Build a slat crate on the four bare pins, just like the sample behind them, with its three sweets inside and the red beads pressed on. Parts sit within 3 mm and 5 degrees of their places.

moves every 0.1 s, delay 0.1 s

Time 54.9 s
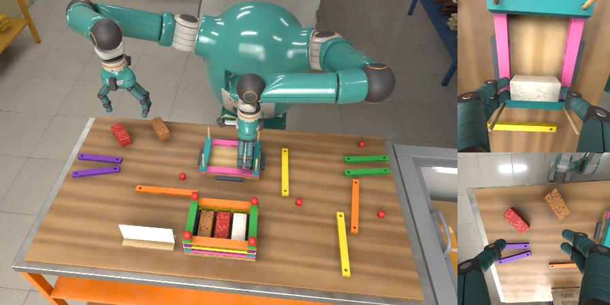C548 R424673447500600500600500490089t500446645i512553647m488552646e386634509 L509699429498600501509499600085t500553645i512451647m488452647e585635430

Lt500501500
hold
hold
R496503502500503500500 L500493500e499494502
R491507503500508500500 L501484500e501489504
R488512505500519500500 L504470497
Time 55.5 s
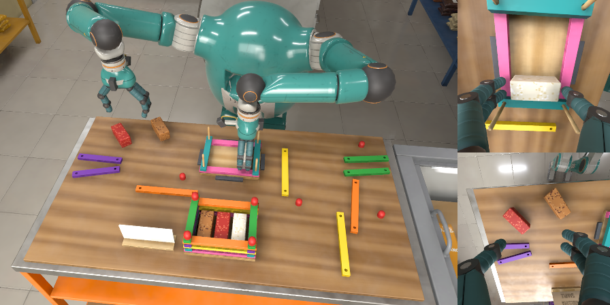C548 R422674448500600500599500487089t500446645i512553647m488552646e386635511 L509697429498600501509499600090t500554645i512447647m488447647e586633431

R486517506500529500500 L509461491
R486520506500535500500 L520463480
R486522505500537500500 L531471470
R488523505500536500500 L538481463500500499500
R489523504500533500500 L540490461e524501507
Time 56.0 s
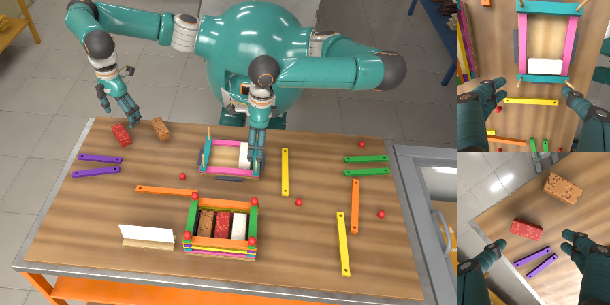C548 R415684450500600500576500435089t500446645i512553647m488552646e383638518 L519679419498600501509500600090t500554645i512447647m488447647e595629434

R492523503500522500500e498502508 L540494460e522502507
R496520502500509500500 L540494460e519505505
R498511501 L541494459499500499500e515504504
L540495460
L537494463
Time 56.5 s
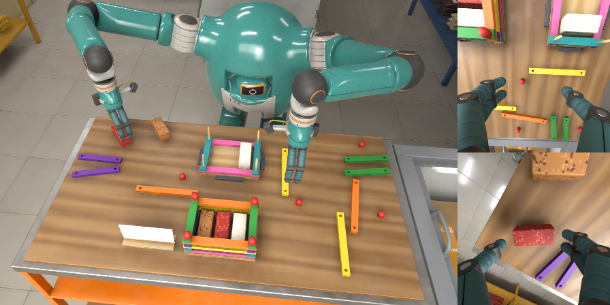C548 R412694452500600500556500417089t500446645i512553647m488552646e383639520 L542676397499600500510500600090t500554645i512447647m488447647e605631437

L534497467
L524499476
R500500500 L514500485
L506501493
hold
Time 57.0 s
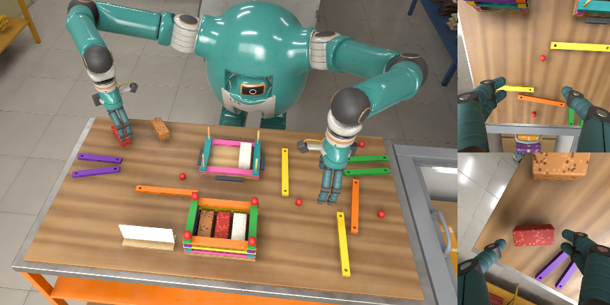C548 R412694452500600500556500417089t500446645i512553647m488552646e383639520 L555675383499600500510500600090t500554645i512447647m488447647e606633437

L500500500
hold
hold
hold
R500507499t500508500i500495500m500494500
R500514499
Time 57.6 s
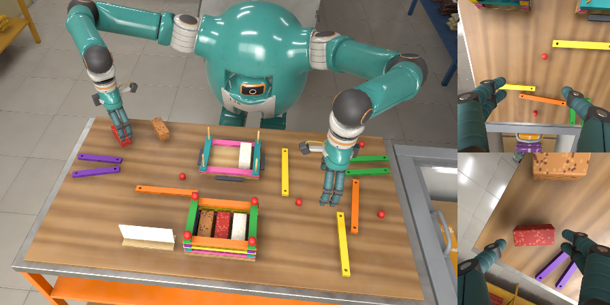C548 R412695452500600500556500417088t500447645i512552647m488552646e383639520 L556675383499600500510500600090t500554645i512447647m488447647e606633437

R500515500i500495500
R500512500t500501500i500495500m500494500
R500507500i500495500m500494500
Rt500501500i500495500m500499500
Rt500497500i500495500
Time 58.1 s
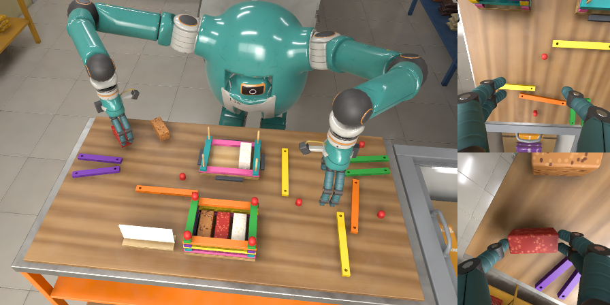C548 R412700451500600500556500417076t500452645i512545647m488545646e382640520 L556675383499600500510500600090t500554645i512447647m488447647e606633437

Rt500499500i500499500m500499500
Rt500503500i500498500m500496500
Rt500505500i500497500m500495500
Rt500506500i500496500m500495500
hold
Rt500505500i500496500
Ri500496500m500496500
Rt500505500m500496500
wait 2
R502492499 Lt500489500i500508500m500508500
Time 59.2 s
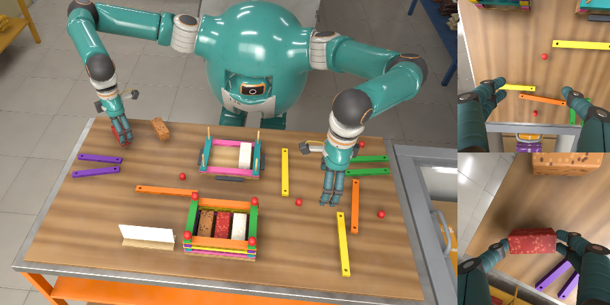C548 R412700452500600500556500417071t500454645i512542647m488542646e382640520 L555675383499600500510500600090t500554645i512447647m488447647e606633437

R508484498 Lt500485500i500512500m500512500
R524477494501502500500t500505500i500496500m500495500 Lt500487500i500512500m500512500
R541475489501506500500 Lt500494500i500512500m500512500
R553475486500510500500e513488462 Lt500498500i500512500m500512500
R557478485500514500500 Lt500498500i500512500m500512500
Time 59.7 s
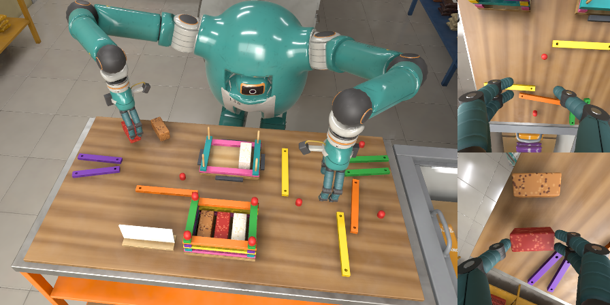C548 R428689447500600500549500413065t500457645i512540647m488539647e386637509 L555675383500600500510500600060t500541646i512463647m488463647e606633437

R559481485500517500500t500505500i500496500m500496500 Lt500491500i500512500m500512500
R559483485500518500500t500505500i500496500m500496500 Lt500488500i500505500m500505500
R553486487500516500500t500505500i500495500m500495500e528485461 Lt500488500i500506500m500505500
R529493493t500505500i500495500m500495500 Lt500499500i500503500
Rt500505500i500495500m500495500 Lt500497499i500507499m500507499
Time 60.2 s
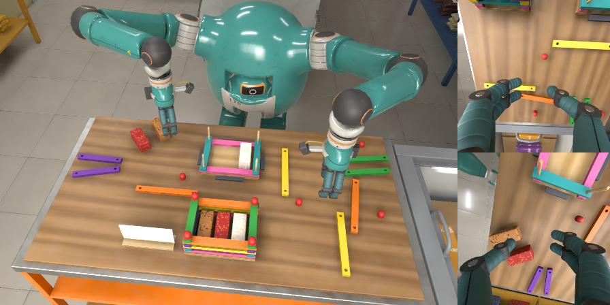C548 R455680441499600500525500403053t500463646i512534647m488533647e398630488 L556675383499600500510500600037t500529646i512475647m488474647e606633437

Rt500505500i500495500m500495500 Lt500499500i500501500m500501500
R500500500500500500500t500498500i500503500m500504500 Lt500494499i500502499m500502499
R501499500t500488500i500513500m500514500 Lt500496500i500499500m500500501
R501498500t500480500i500521500m500523500 Lt500498500i500502500m500502500
Rt500483500i500518500 Li500499500m500500501
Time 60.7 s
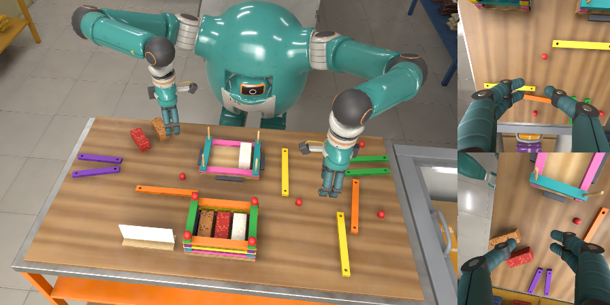C548 R455680441500600500524500403068t500457646i512542647m488542647e398630488 L556675383499600500510500600031t500525645i512477646m488477647e606633437

Lt500499500
Li500499500m500499500
hold
R499500500
R494499501500499500500
R486499503500498500500
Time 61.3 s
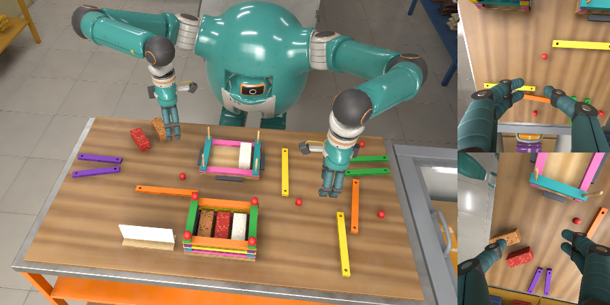C548 R455680441500600500525500403089t500446646i512553647m488553647e398630489 L556675383499600500510500600031t500524645i512477646m488476647e606633437

R471505507500492500500
R455513510500483500500
R449520512500480499500
R451524512500481499500
R466524508500487500500
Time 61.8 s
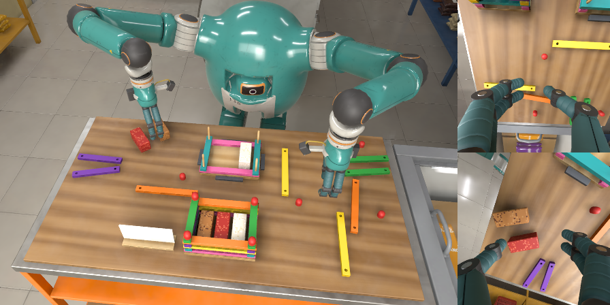C548 R434686445501600500547500412089t500446646i512553647m488553647e387637505 L555675383499600500510500600031t500524645i512477646m488476647e606633437

R484521503500494501500
R495513500
R499505500
hold
hold
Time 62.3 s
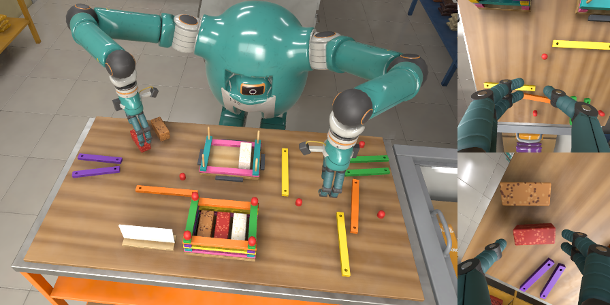C548 R428694447500600500554500416089t500446646i512553647m488553647e385639508 L556675383499600500510500600031t500524645i512477646m488476647e606633437

hold
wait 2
R501507500t500508500i500496500m500495500e500498501
R501514499500499500500
R501515499t500506500
R500513500t500501500i500496500m500495500
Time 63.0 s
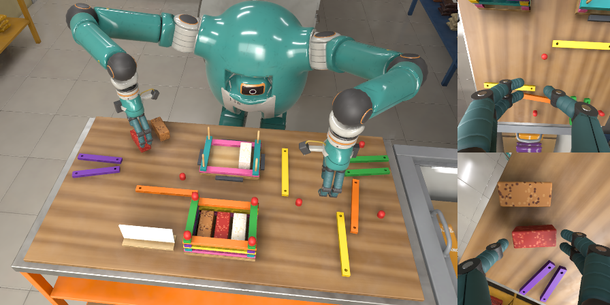C548 R428697447500600500555500417079t500453646i512550647m488549647e385639508 L556675383499600500510500600031t500524645i512477646m488476647e606633437

R500508500t500495500i500496500m500495500
Ri500496500m500495500
Ri500496500m500501500
Ri500496500m500501500
Ri500495500
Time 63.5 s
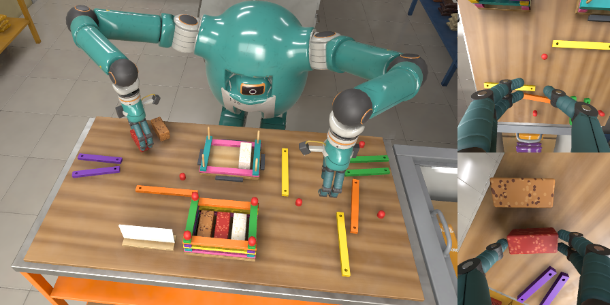C548 R428700447500600500555500417079t500449646i512545647m488545647e385639507 L556675383499600500510500600031t500524645i512477646m488476647e606633437

hold
Rt500502500i500500499
Rt500506500i500499500m500497500
Rt500507500i500498500m500496500
Rt500507500i500497500m500496500
Ri500495500m500497500
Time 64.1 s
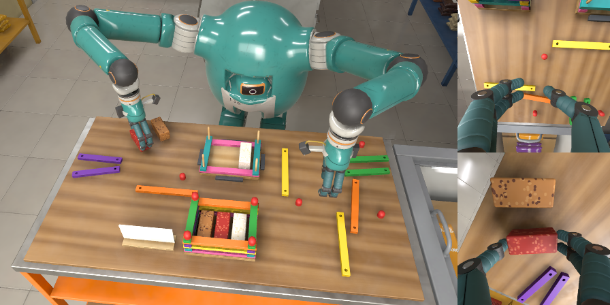C548 R428700447500600500555500417073t500452646i512542647m488543647e385640508 L555675383499600500510500600031t500524645i512477646m488476647e606633437

Ri500494500m500497500
hold
Rt500505500m500497500
Rm500497500
hold
R500498500
R501492500
R505483499
R520474495500503500500
R536468490500506500500t500505500i500495500m500497500
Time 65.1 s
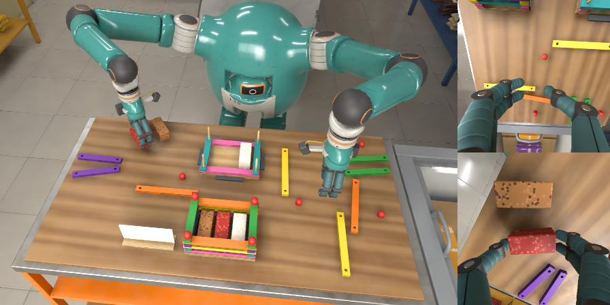C548 R430695446500600500555500416071t500454646i512541647m488542647e387638505 L555675383499600500510500600031t500524645i512477646m488476647e606633437

R548470488500512500500e521484464
R554474487500517500500e526482461
R557478486500520500500e532483458
R559481486500521500500e536484459
R559484486500521500500i500495499m500497500e540484462
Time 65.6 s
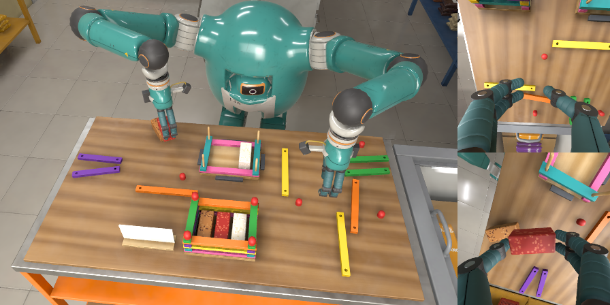C548 R457681440500600500529500404069t500455646i512540647m488541647e402629484 L555675383499600500510500600031t500524645i512477646m488476647e606633437

R558485486500520500500e543483466
R557489486499519500500e545485470
R555494486499517500500e545489473
R551504487500512499500e542496476
R544512489500507499500t500505499
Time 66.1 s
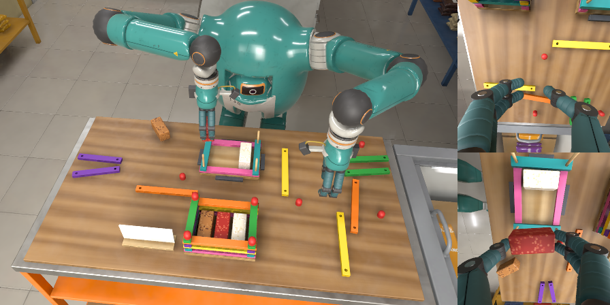C548 R489675432499600500496500400068t500455646i512539647m488540647e427622468 L556675383500600500510500600031t500524645i512477646m488476647e606633437

R527519494
R512517497499501500500
R503511499
hold
R500500500500500499500
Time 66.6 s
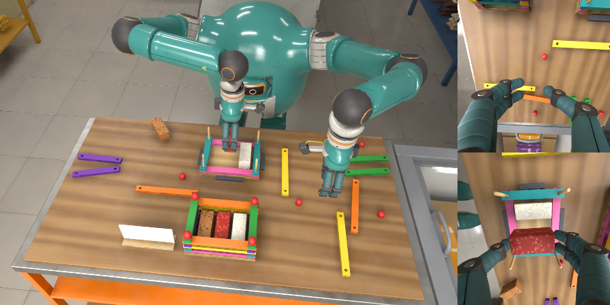C548 R499683430499600500491500400067t500456645i512539647m488540647e433625463 L555675383499600500510500600031t500524645i512477646m488476647e606633437

Rt500505500i500494499m500496499
hold
hold
hold
R501505499499501501500
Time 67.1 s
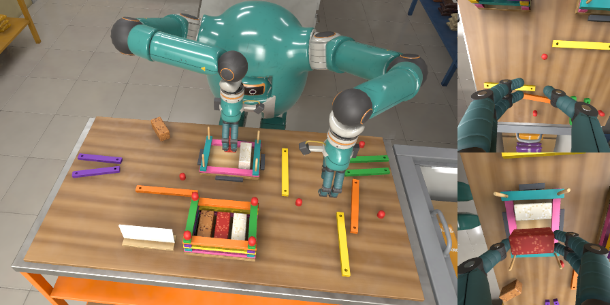C548 R499683430500600500491500400065t500456645i512538646m488539646e432625463 L555675383499600500510500600031t500524645i512477646m488476647e606633437

R501511498499502503500
R501519499
R501523500
R500524501
R500521500e499507497
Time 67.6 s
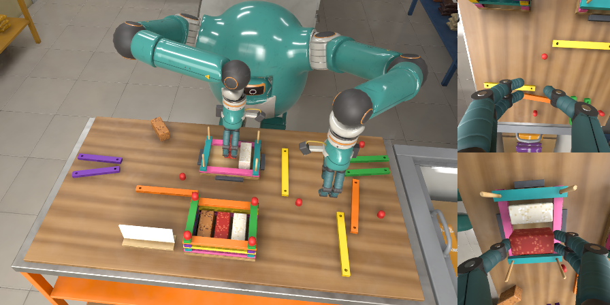C548 R500691429497600499489499401065t500456645i512538646m488538646e433629461 L556675383499600500510500600031t500524645i512477646m488476647e606633437

R500515500e500504498
R500508500
hold
hold
hold
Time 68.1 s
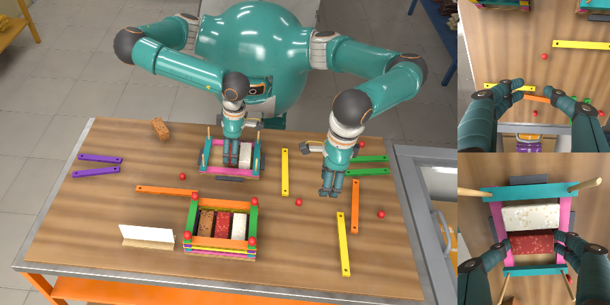C548 R499697429497600499489499401064t500456645i512538646m488538646e433631460 L555675383499600500510500600031t500524645i512477646m488476647e606633437

R500500500t500502500i500498500m500499500
R500501500t500499500i500500501m500500501
Rt500498500i500502500m500502500
Rt500497500i500503500m500503500
Rt500496500i500504500m500504500
Rt500493500i500510500m500509500
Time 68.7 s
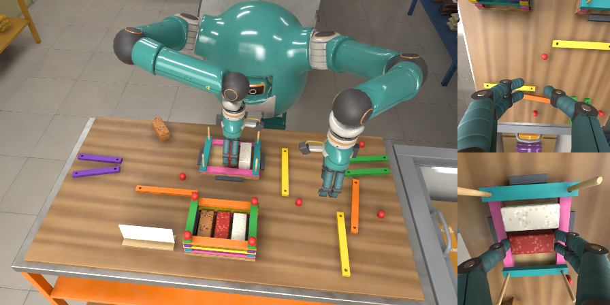C548 R499697429498600499489499401069t500454645i512540646m488541647e433631460 L555675383499600500510500600031t500524645i512477646m488476647e606633437

Rt500492500i500512500m500512500
hold
Rt500497500
hold
R500499500
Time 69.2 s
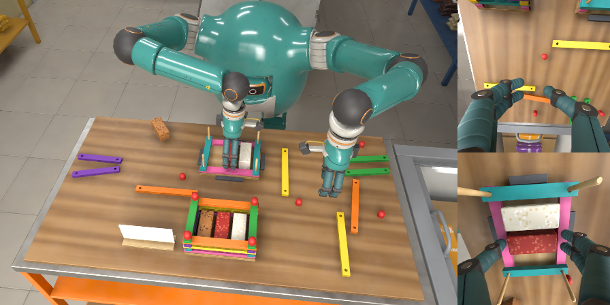C548 R499697429498600499489499401089t500446645i512552646m488553647e433631460 L555675383499600500510500600031t500524645i512477646m488476647e606633437

R500493500i500501500
R499484500
R492472504
R482464510500498500500
R467470518500492500500e469487522
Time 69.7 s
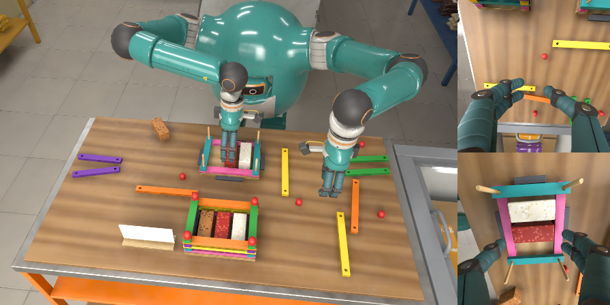C548 R496686431498600499490499400089t500446646i512553647m488553647e430626464 L556675383499600500510500600031t500524645i512477646m488476647e606633437

R455482524501487500500e458493528
R449493526501483499500e452502532
R448500527501481499500e451508535
R448505528501480500500e454511538
R449507527501480500500e458511542
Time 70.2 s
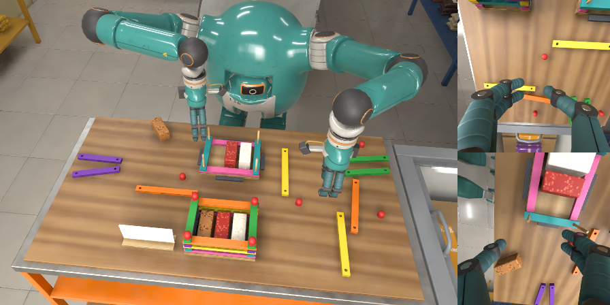C548 R469682445499600499522499402090t500446646i512553646m488553647e404627482 L555675383499600500510500600031t500524645i512477646m488476647e606633437

R451509526501481499500
R453510525501482499500
R457514522501486500500
R463517519501491501500
R477517512
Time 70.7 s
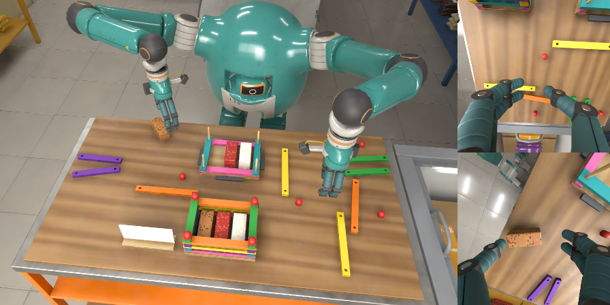C548 R445689458500600500548500412090t500446646i512553646m488553647e387635506 L555675383499600500510500600031t500524645i512477646m488476647e606633437

R489516505500499500500
R497510501
hold
hold
hold
hold
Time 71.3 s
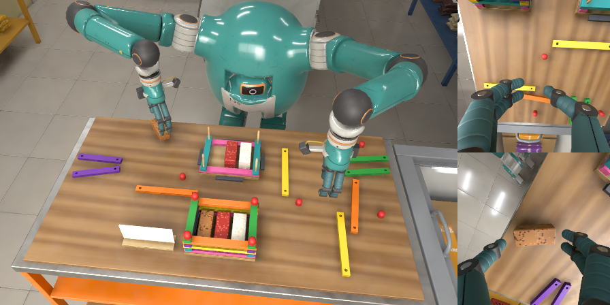C548 R442694459500600500549500413090t500446646i512553646m488553647e386636509 L555675383499600500510500600031t500524645i512477646m488476647e606633437

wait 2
R500507500t500505500i500495500m500495500
R500514499
R500515499500499500500t500505500i500495500m500495500
R500512500i500495500m500495500
R500507500i500495500m500495500
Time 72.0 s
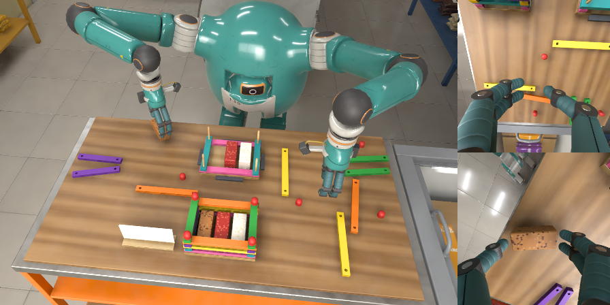C548 R442699459500600500549500413080t500451645i512548646m488548647e386638508 L555675383499600500510500600031t500524645i512477646m488476647e606633437

Rt500502500i500495500m500495500
Rt500503500i500495500m500495500
Rt500499500i500499500m500495500
Rt500502500i500498500m500498500
Rt500506500i500496500m500497500
Rt500507500i500495500
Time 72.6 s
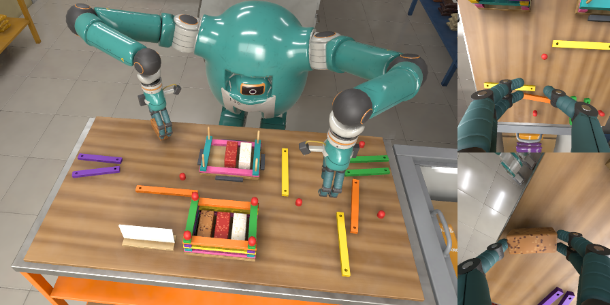C548 R442700459500600500550500413073t500453646i512543647m488543647e386638508 L555675383499600500510500600031t500524645i512477646m488476647e606633437

Rt500508500i500494500m500495500
hold
Ri500494500m500494500
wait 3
R501492500
R502483499
R509469494500502500500e507487492
R518459489500505500500e513482481
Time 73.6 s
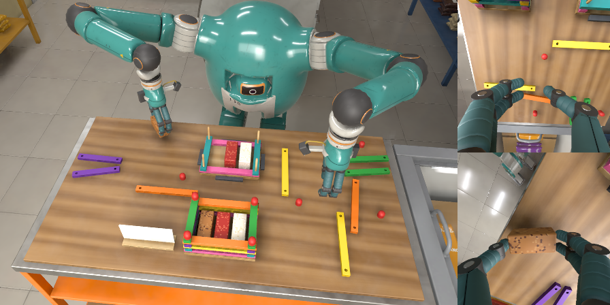C548 R443693458500600500548500413071t500453646i512542647m488542647e387636507 L555675383500600500510500600031t500524645i512477646m488476647e606633437

R531461481500511500500e520481467
R541470475500518500500
R547479471500522500500
R550486469500523500500
R550492469500523500500e543486458
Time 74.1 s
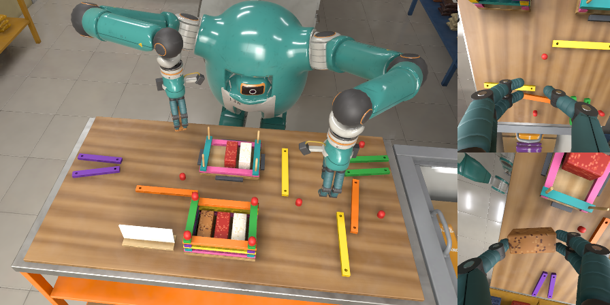C548 R465678444500600500518500402071t500453646i512542647m488542647e403627484 L555675383500600500510500600031t500524645i512477646m488476647e606633437

R549496471500521500500e544487464
R545502473499517500500
R540509476499512500500
R526514484
R512514492
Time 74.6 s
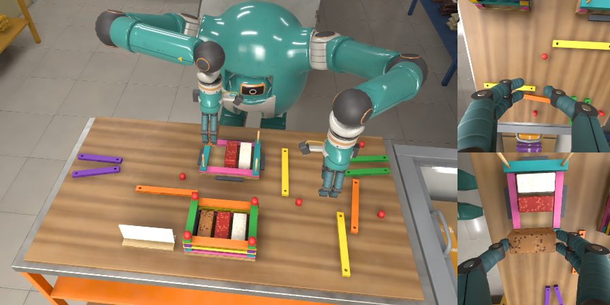C548 R488680431499600500491500400071t500453646i512542647m488542647e423625468 L556675383499600500510500600031t500524645i512477646m488476647e606633437

R503509497
R500503500
hold
hold
hold
hold
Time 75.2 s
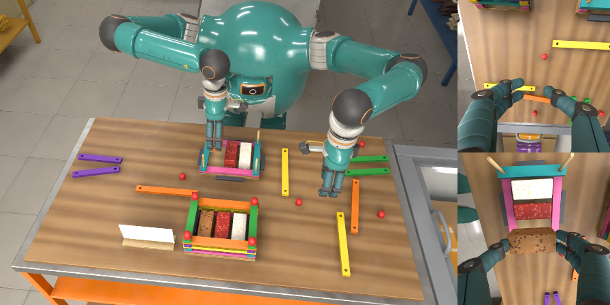C548 R488683431500600500491500400071t500453646i512542647m488542647e424626467 L555675383499600500510500600031t500524645i512477646m488476647e606633437

hold
R501505499500501500500
R501512498
R501519499
R500523499e498508497
R500524500e498508497
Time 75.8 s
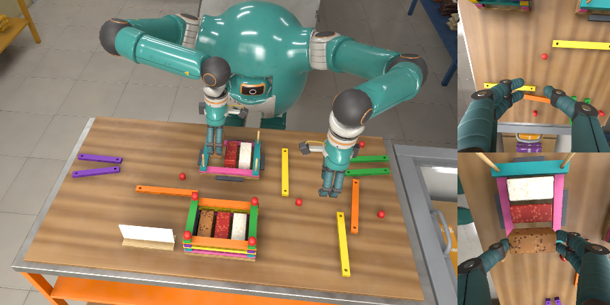C548 R489690430500600500490500400071t500453646i512542647m488542647e423629466 L556675383499600500510500600031t500524645i512477646m488476647e606633437

R500520500e498509497
R500514500e499506498
R500508500
R501503500
hold
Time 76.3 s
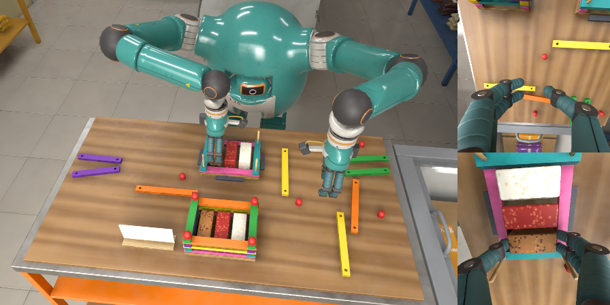C548 R489697430500600500491500400071t500453646i512542647m488542647e423632465 L555675383499600500510500600031t500524645i512477646m488476647e606633437

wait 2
R500500500t500503500i500498500m500498500
R500501500t500499500i500499500m500499500
Rt500498500i500502500m500502500
Rt500497500i500503500m500503500
Rt500497500i500505500m500505500
Rt500493500i500510500m500510500
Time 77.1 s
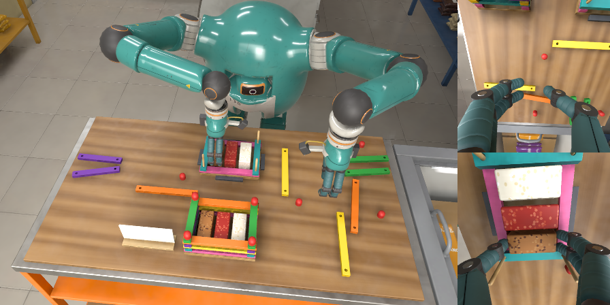C548 R489697430500600500491500400077t500450646i512544647m488544647e423632465 L555675383499600500510500600031t500524645i512477646m488476647e606633437

Rt500495500
Rt500497500
hold
hold
R500492500 L503501495500498500500
R499483500 L506504490500494500500
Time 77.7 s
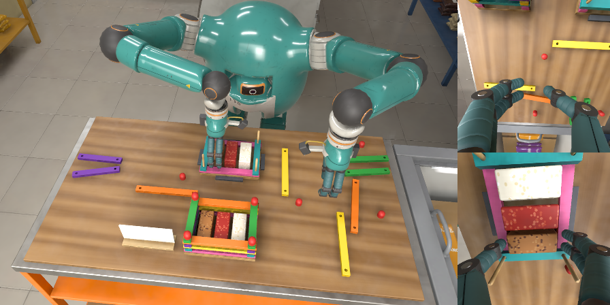C548 R489697430500600500491500400089t500446646i512553647m488553647e423631465 L556675383499600500509500600031t500524645i512477646m488476647e606633437

R497468499 L508509487500484500500
R491457498 L509513485500474500500
R477456496e489483516 L510514485499468500500
R463463495e481487520 L509513486499466500500
R451476493e474496521 L508513486499465500500
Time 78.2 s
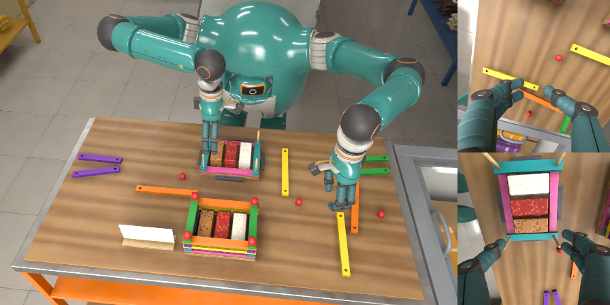C548 R482678429500600500491500400090t500446646i512553647m488553647e419624472 L560681376500600499468501595031t500524645i512477646m488476647e605636435

R445490491500500500500e471504521 L508513486500465500500
R441497490e471508521 L508514486500465499500
R441499491e474509520 L508514486500465499500
R442498491e478507519 L508514487499465500500
R443499491e482506517 L507517488499465500500
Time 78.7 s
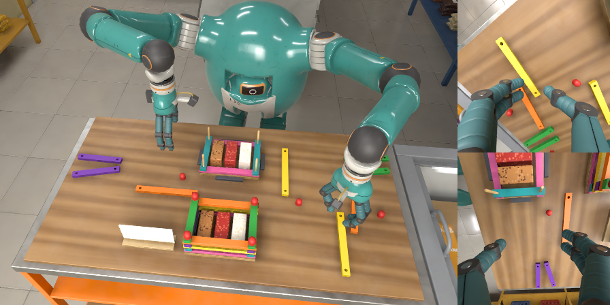C548 R451673424501600500491500400090t500446646i512553647m488553647e404627483 L565688368502600499417502555031t500524645i512477646m488476647e602639433

R446499491 L508521487500467500500
R451500492 L507524487500472499500
R464501494 L505523491500483499500
R478501497 L503519496500494500500
R491501499 L501511499
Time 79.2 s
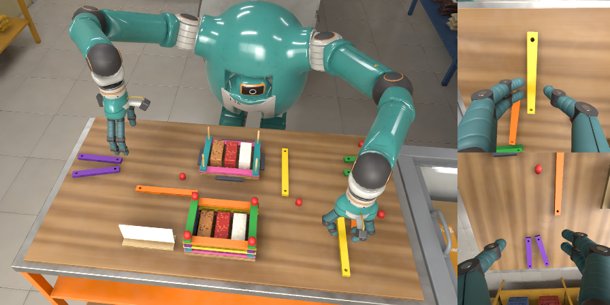C548 R427673420500600500491500400090t500446646i512553647m488553647e398630488 L568699363503600500401503511031t500524645i512477646m488476647e599644431

L500503500
hold
R500500500
R500500500
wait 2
L501505499t500496500i500504500m500505500
L503510498
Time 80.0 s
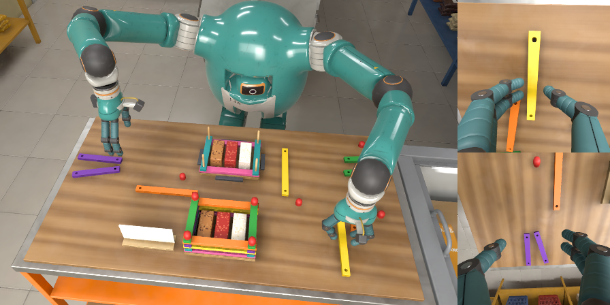C548 R425673420500600500490500400090t500446646i512553647m488553647e398631488 L569702362502600500401502512029t500524645i512477646m488477647e599645430

L502512498t500496500i500504500m500505500
L500510499t500496501i500504501m500505500
Lt500496501i500504501m500505500
L500502500t500496500i500505500m500505500
Lt500495500i500506500m500505500
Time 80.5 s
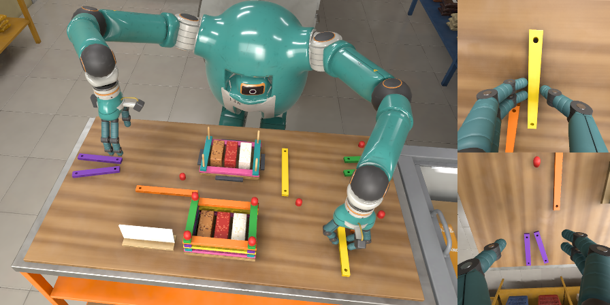C548 R425673420500600500490500400090t500446646i512553647m488553647e398631488 L569705362502600500401502512017t500518646i512483647m488484647e599646430

Lt500494500i500506500m500506500
Lt500498499i500501499m500501499
Lt500495498i500503498m500503498
Lt500493497i500504498m500504498
hold
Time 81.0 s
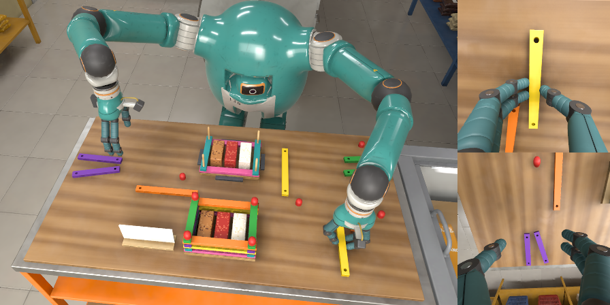C548 R425673420500600500490500400090t500446646i512553647m488553647e398631488 L569705362502600500401502512015t500518646i512485647m488486647e599647430

hold
Rt500510500i500492500m500492500 L502494500
Rt500513500i500489500m500489500 L500485501
Ri500489500m500489500 L492470506500501500500
Ri500488500m500489500 L482461513500504500500
